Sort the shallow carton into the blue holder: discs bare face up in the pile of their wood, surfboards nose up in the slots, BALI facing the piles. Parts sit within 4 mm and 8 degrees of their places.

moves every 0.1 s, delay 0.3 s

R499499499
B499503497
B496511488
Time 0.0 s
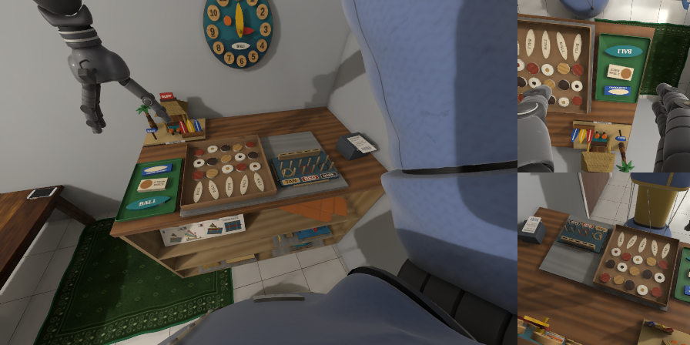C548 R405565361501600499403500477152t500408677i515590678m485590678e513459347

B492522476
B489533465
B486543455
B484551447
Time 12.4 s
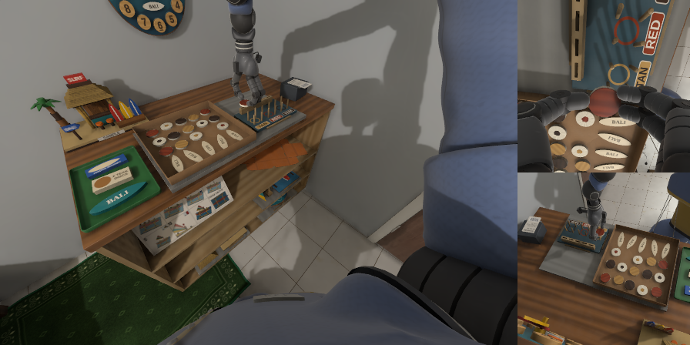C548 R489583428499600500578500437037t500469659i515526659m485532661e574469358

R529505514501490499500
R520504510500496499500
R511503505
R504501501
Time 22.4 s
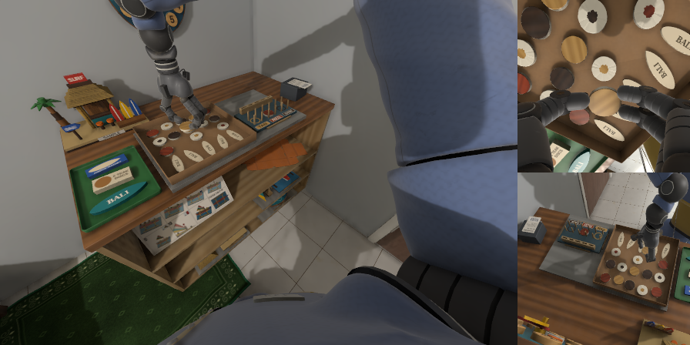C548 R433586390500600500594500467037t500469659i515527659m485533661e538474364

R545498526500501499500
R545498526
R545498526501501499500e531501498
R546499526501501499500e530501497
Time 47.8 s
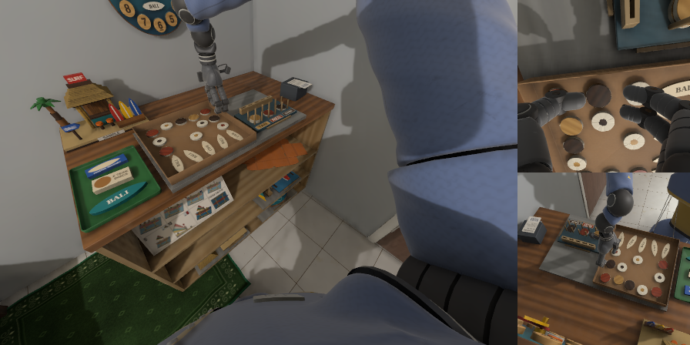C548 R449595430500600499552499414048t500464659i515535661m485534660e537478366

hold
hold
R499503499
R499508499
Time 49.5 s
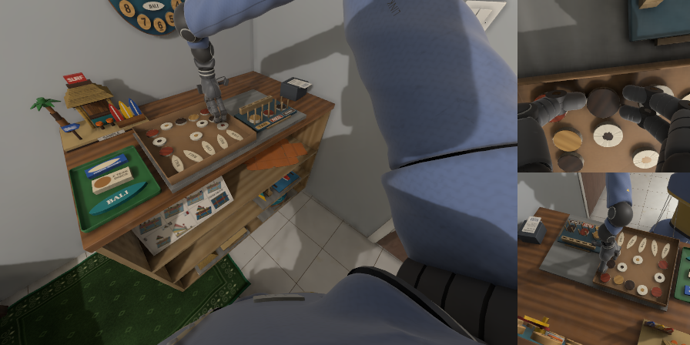C548 R448605430500600500552500414042t500467659i515532661m485531660e536484369

Rt500506498i500497499m500497499
R499498499t500506497i500496498m500495498
R499491498
R500482498t500506498m500493498
R503469500500499500500i500499500
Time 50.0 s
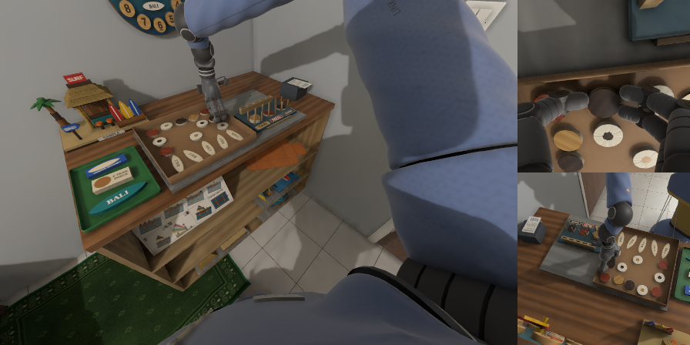C548 R448604430500600500552500414039t500468659i515529660m485532660e535484369

R508460501500498500500
R521462505500495500500i500499500m500491497e510479488
R535471510500491500500
R545484513500488500500e529494499
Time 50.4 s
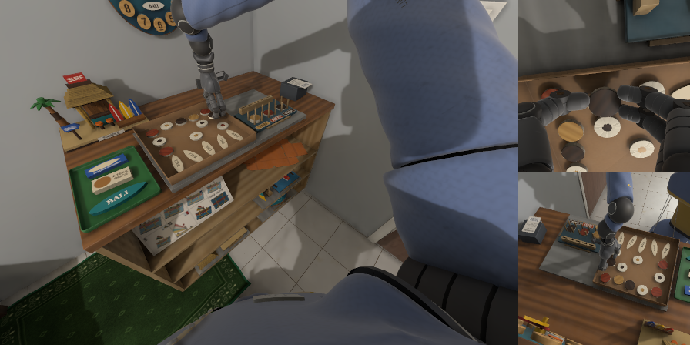C548 R449595430500600500553500415037t500470659i515527659m485533661e537478366

R550494514500488499500e535505505
R550500515500488499500
R550500515500487499500
R549498513500487499500e533507503
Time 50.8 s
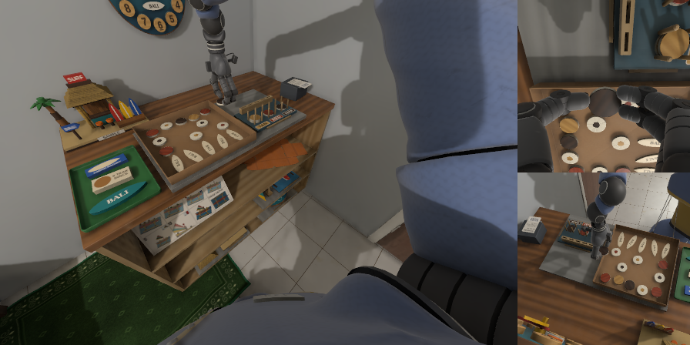C548 R465585435499600500564501423037t500470659i515526659m485533661e550473364

R550498513500487500500e534509503
R551499514500487500500e530504499
R551498514500487499500
R549497514501488499500e526506500
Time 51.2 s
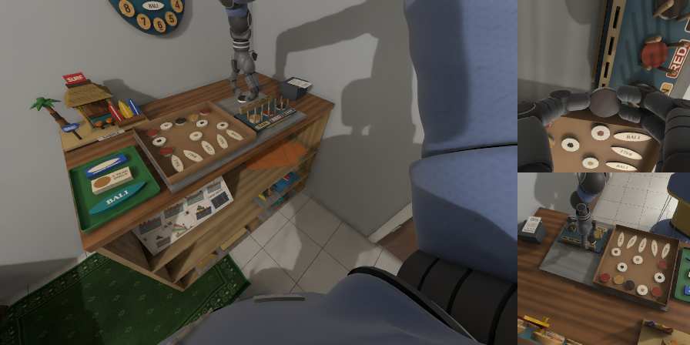C548 R486585441500600500578500437037t500470659i515526659m485533661e566474363

R548499513501489499500e528512502
R545503512500491499500e523512502
R538505510500494499500e516508501
R527504507
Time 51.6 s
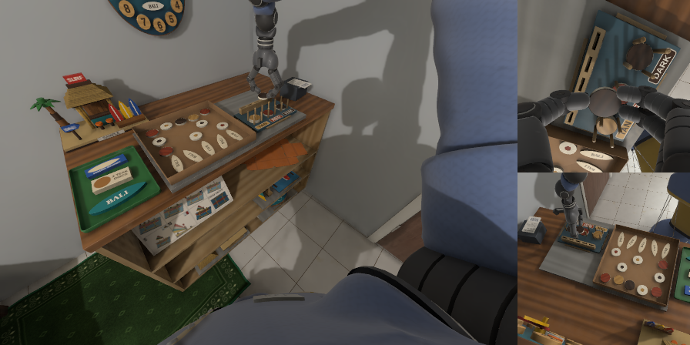C548 R509585448499600500588501453037t500470659i515526659m485533661e579476362

R517503504
R509502502
hold
hold
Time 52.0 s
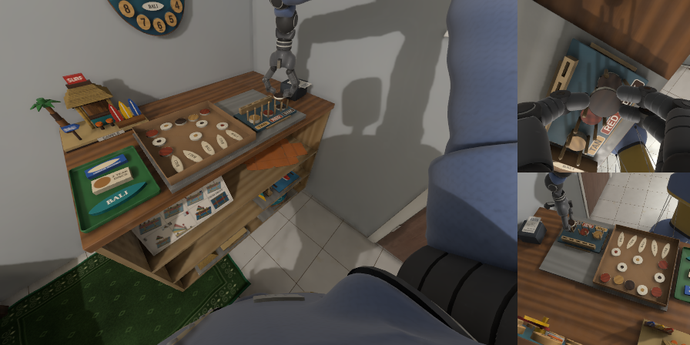C548 R523588452500600500592500460037t500470659i515526659m485533661e585478361

hold
hold
R499498498500499500500
hold
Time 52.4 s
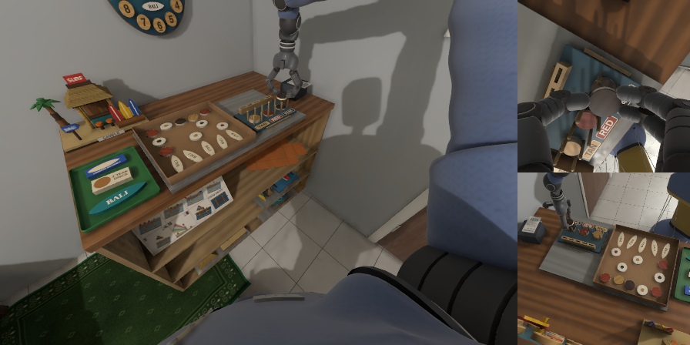C548 R525589453500600500591500460037t500470659i515526659m485533661e585478361

R499497498
hold
hold
hold
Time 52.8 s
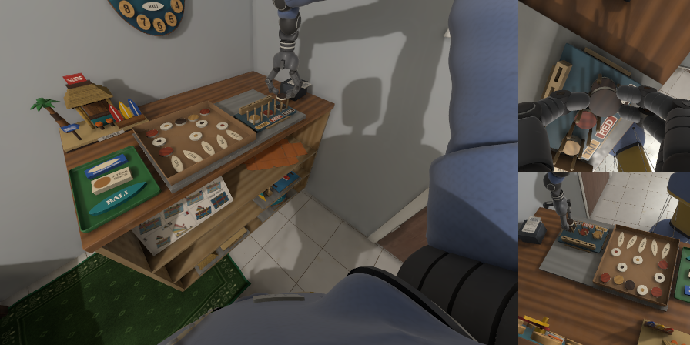C548 R525589452500600500592500460037t500470659i515526659m485533661e585478361

R500502499
R499506499
R499510499
R499513499
R500516499e504517508
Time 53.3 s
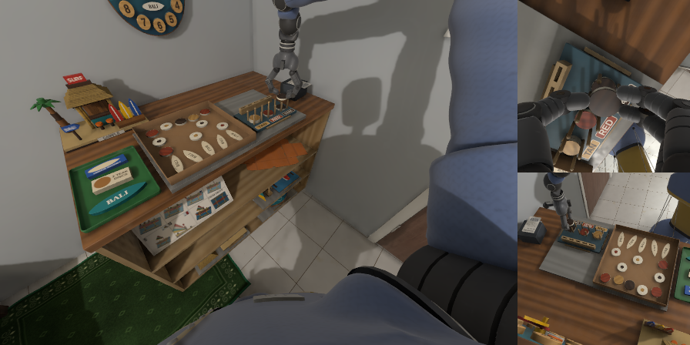C548 R525590452500600500592500460037t500470659i515526659m485533661e586478362

R500516499e507523510
R500514499e506520509
R499510499
R499504498
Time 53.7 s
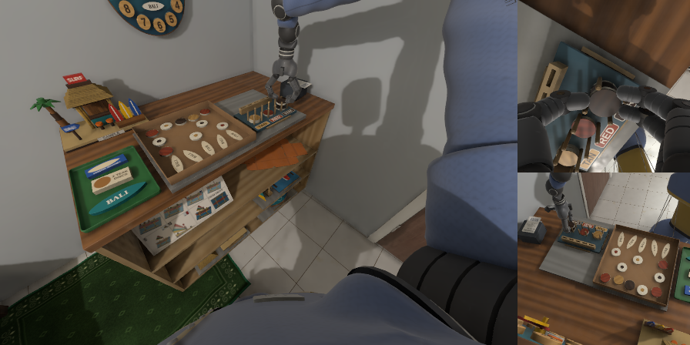C548 R525596452500600500592500460037t500470659i515526659m485533661e587482363

hold
R499499499
hold
Rt500504499m500492497
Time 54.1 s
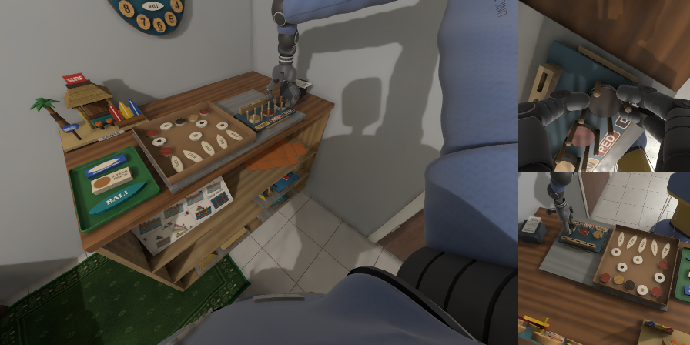C548 R525600452500600500592500460037t500469659i515526659m485533661e589486365

Rt500502500m500496499
Rt500500499m500501500
Rt500498499i500502500m500502500
Rt500497499i500503500m500504501
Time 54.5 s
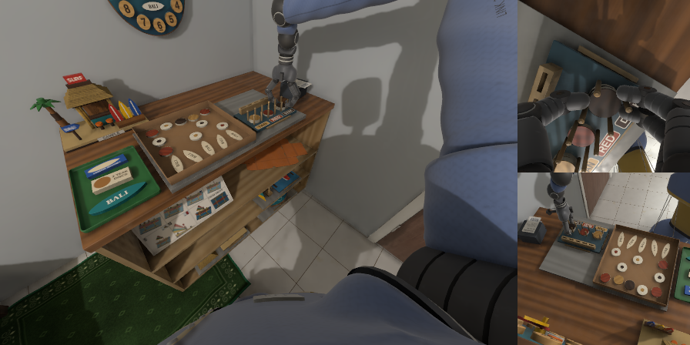C548 R525600452500600500592500460037t500469659i515526659m485532660e588486365

Rt500495500i500505500m500505504
Rm500502502
Rm500500499
hold
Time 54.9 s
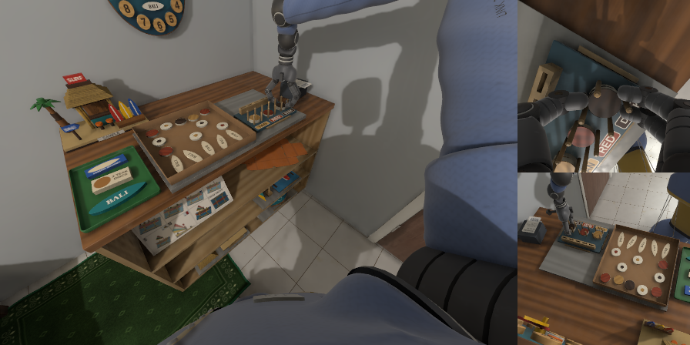C548 R525600452500600500592500460043t500466658i515529659m485536662e589487365

hold
R499491499
R499483499
R499474498i500502501
R497469496i500503501m500499499
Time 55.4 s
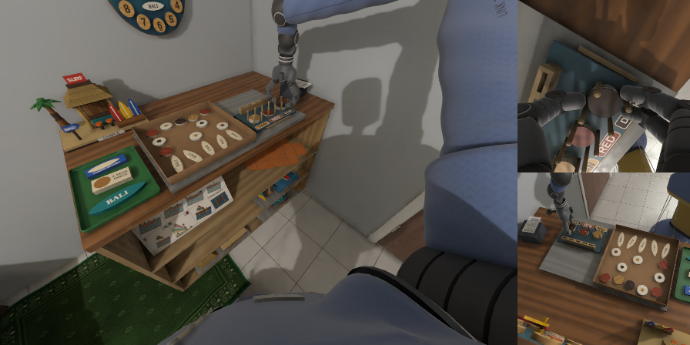C548 R525599452500600500592500460047t500464658i515531659m485536661e588486365

R486472488
R473480480i500502501
R463490473500501500500
R458498470e487497502
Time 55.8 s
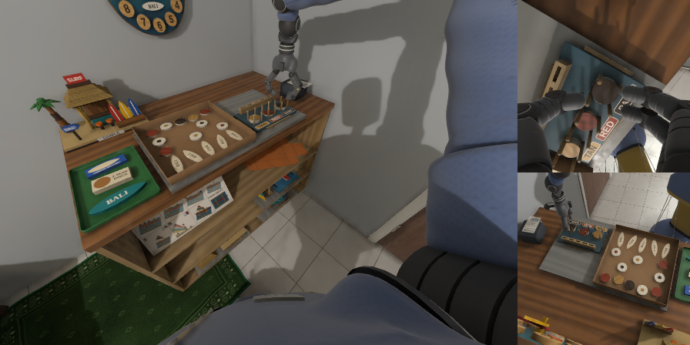C548 R522588451500600500592500460047t500464658i515533659m485535660e587481362

R457501469500501500500
R457500468
R458500468499501500500
R457500468499502500500
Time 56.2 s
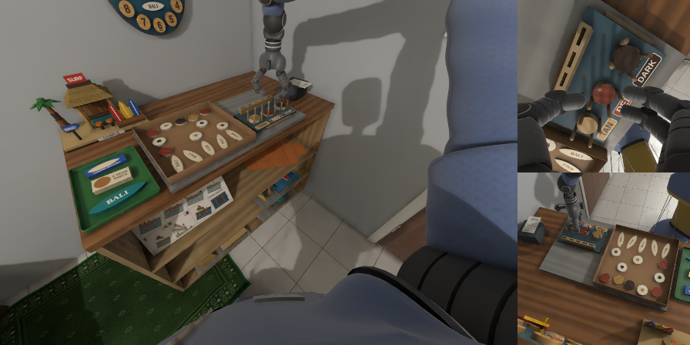C548 R505586439500600501591500459048t500464658i515534660m485535660e583478362

R457500468
R457500468e479499504
R458500469500501501500e478499503
R457499468e477501504
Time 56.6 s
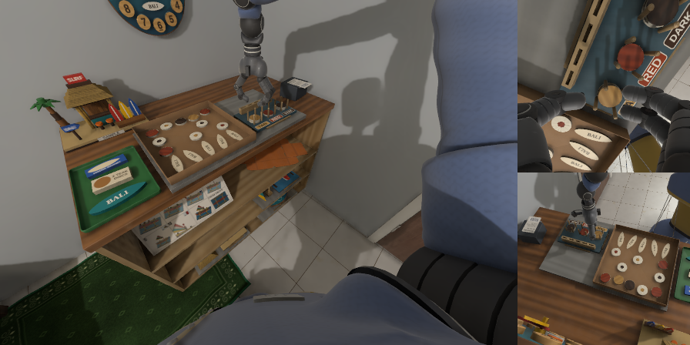C548 R487587425501600500590500457048t500464658i515534660m485535660e575477364

R457500468499501501500e475502505
R457500469499501501500
R457501469500501500500
R457501468500501500500
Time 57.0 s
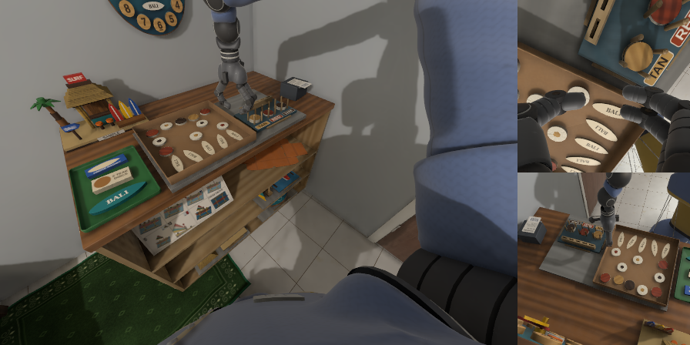C548 R469587412500600500590500456048t500464658i515534660m485535660e565476365

R457500468
R457500468499501501500e468502501
R456500468500502501500e466499498
R457500468e462490491
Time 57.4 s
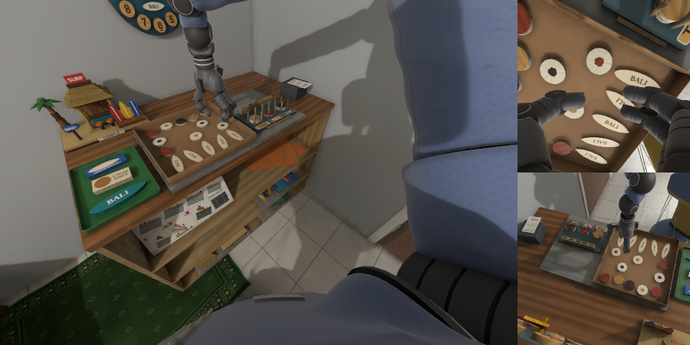C548 R451588399501600500589500455048t500464658i515534660m485535660e552476366

R458500468500501500500e462490489
R457500467e462497493
R458502469499501501500e464505497
R461504472
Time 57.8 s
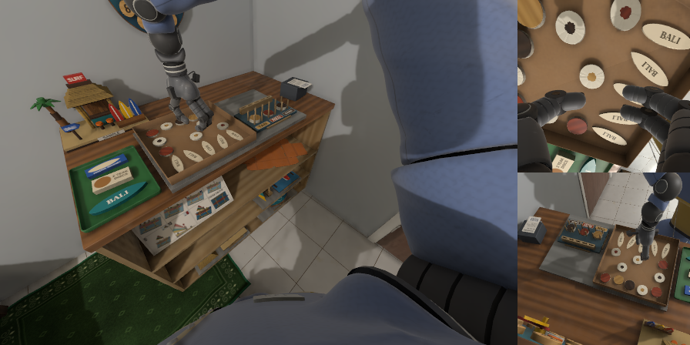C548 R432588386501600501588500453048t500464658i515534660m485535660e536472362

R465510474
R472515478
R480515485
R488511491
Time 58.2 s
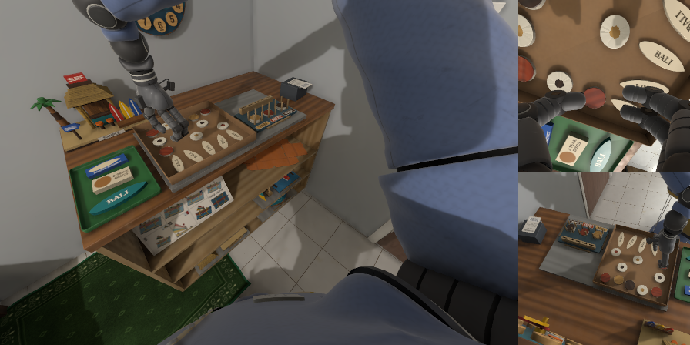C548 R415591374500600500588500452048t500464658i515534660m485535660e521474361

R494506495
hold
hold
hold
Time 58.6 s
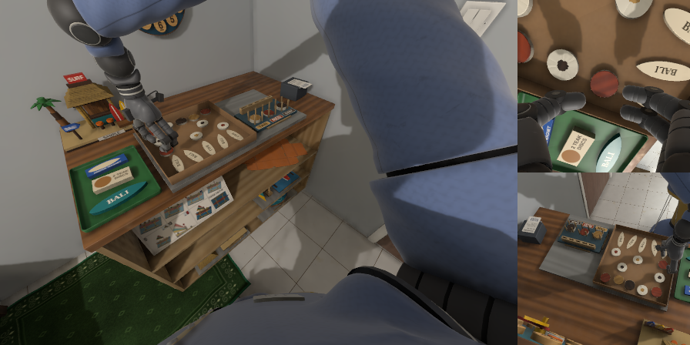C548 R409596370500600500588500452048t500464658i515534660m485535660e515478361

hold
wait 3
R501504500
R501508501
R501512500
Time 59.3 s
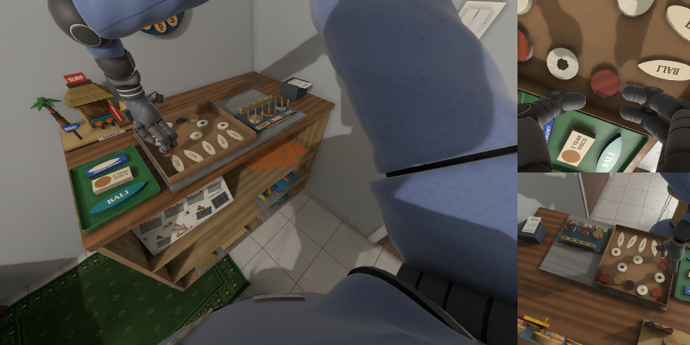C548 R409596370500600500588500452048t500464658i515534660m485535660e515478361

R500514499
R500514499
R500510499
R500504499501501500500
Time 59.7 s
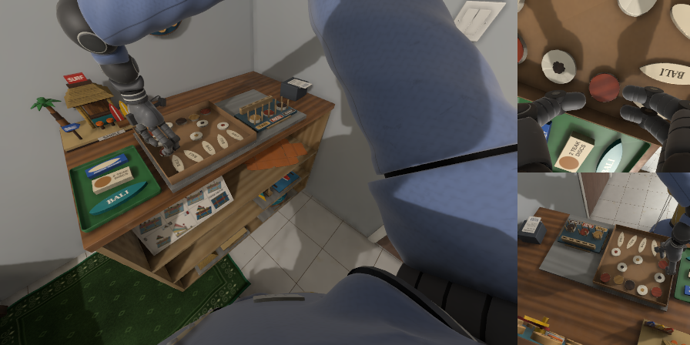C548 R410601370500600500588500452048t500464658i515534660m485535660e515481363

hold
hold
hold
Rt500504500i500496500m500496500
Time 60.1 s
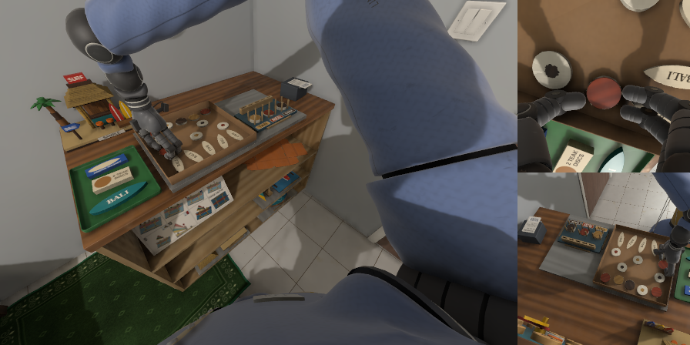C548 R410604370500600500587500451048t500464658i515534660m485535660e515483364

Ri500495500m500495500
Rt500504500i500495500m500495500
Ri500499500m500499500
Rt500504499i500498499m500499499
R499500499t500506498i500496498m500498499
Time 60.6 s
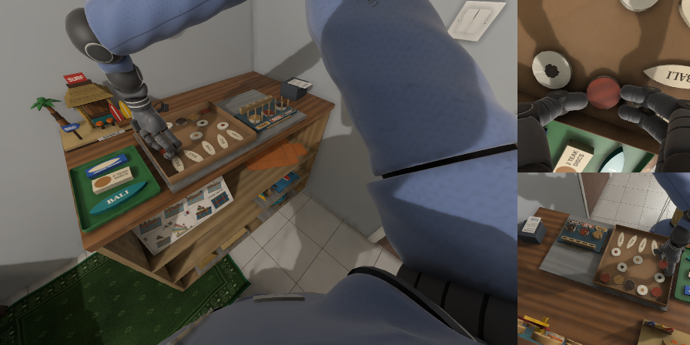C548 R410604370500600500587500451041t500467659i515531660m485531660e515483364

R499499499t500506498i500495498m500497499
R499492499
R500483499t500506498i500493498m500498499
R502469500e505482491
R507459503500502500500
R519462512500506500500
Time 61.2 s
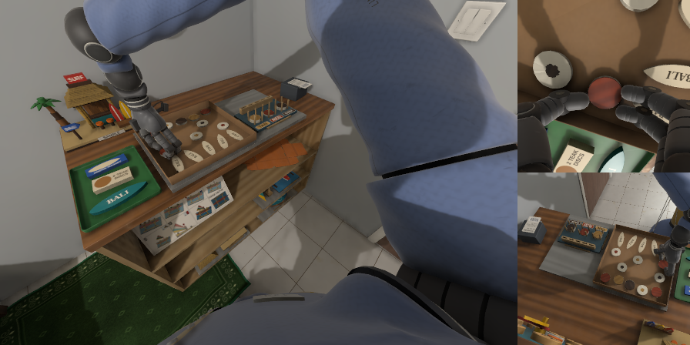C548 R410602370500600500587500451038t500469659i515532661m485528659e515481363

R531472521499509499500
R539485527499511499500
R542495530500512500500
R544500530500512500500e538503508
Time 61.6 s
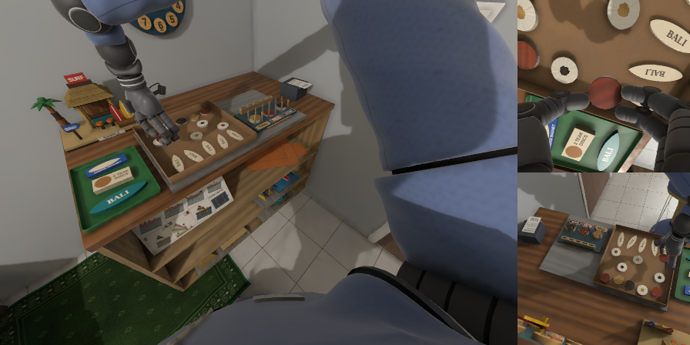C548 R416588375500600500584501446038t500469659i515532661m485527659e524473361

R544499530500513499500
R543498529500513499500
R543499529501513500500e535503504
R545499530501513500500e531492495
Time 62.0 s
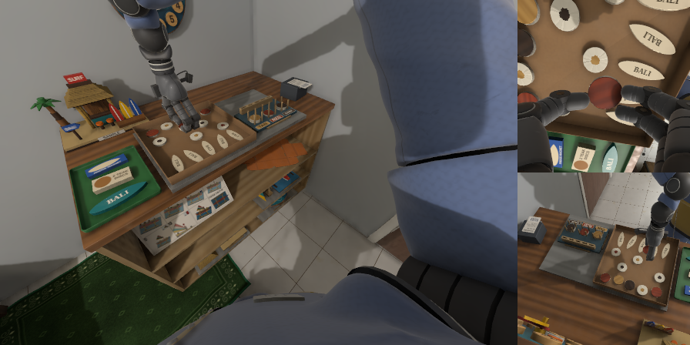C548 R435586387500600500573500432038t500469659i515532661m485527659e542473363

R544498529500512499500e527491494
R543498530500512499500e528500499
R543499530500513500500e530506502
R544499530500513500500
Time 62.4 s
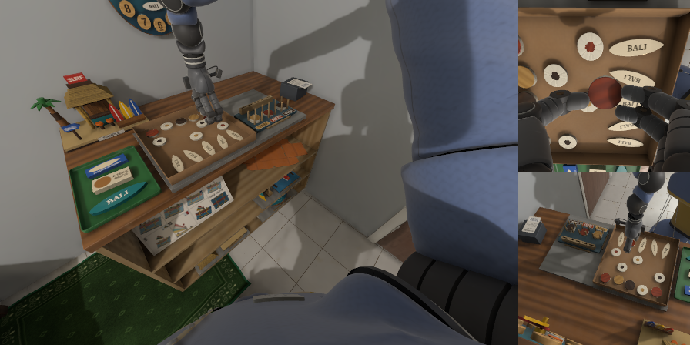C548 R451586399499600500560500420038t500469659i515532661m485527659e553472363

R545498530501513499500
R543498529501512499500
R544499529501512499500e524507500
R544499530500513499500e522506499
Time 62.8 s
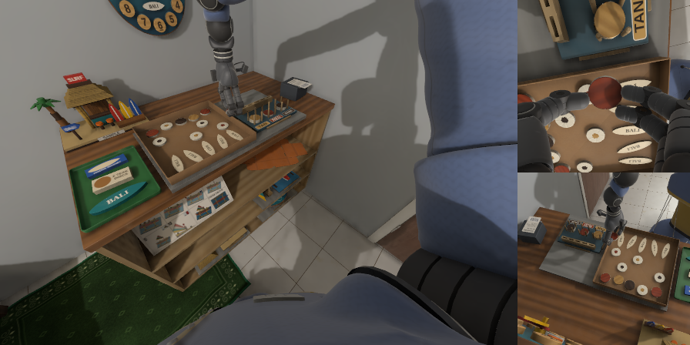C548 R473585414499600499542500409038t500469659i515532661m485527659e570474362

R543499529500512500500
R538501526501509500500
R533504522501506499500
R524505515
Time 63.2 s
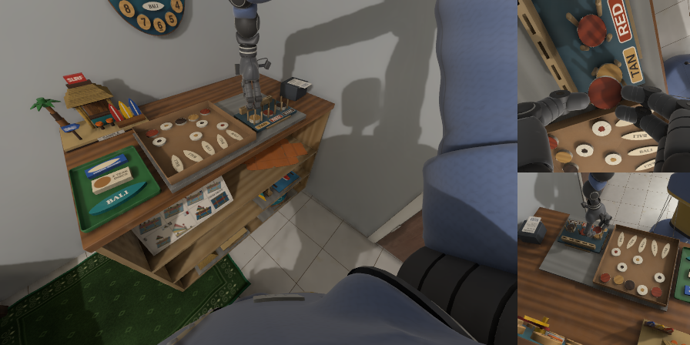C548 R492586427499600499524499403038t500469659i515532661m485527659e581476362

R515504510501501499500i500492497
R508502504
R502500500
hold
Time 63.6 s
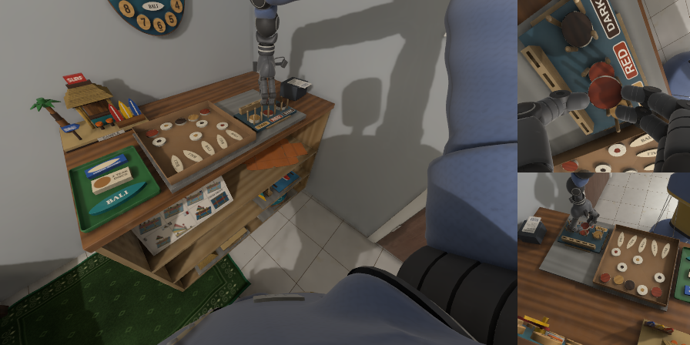C548 R505588435499600500517500401038t500469659i515532661m485527659e586479362

hold
hold
hold
R499498498
